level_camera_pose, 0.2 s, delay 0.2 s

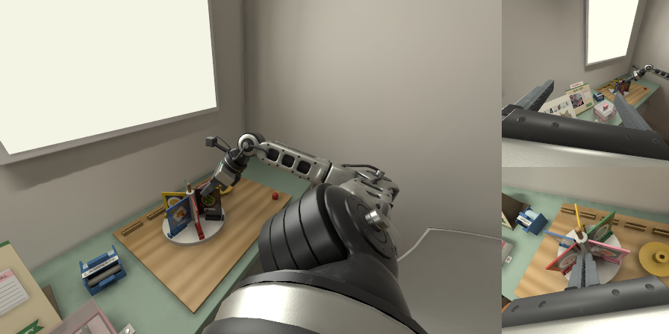R -136 340 476, -67 74 3, 5 0 100, 3. L -329 35 -229, -30 11 95, 94 22 27, 110. Base. Head -70 28. Camera 473, 0 47 88, 100 0 0
R466585369433574503505500600003 L418509193470511595594522527110 B500500500 E500500

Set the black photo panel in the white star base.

R465588369433574504505500600000 E501500
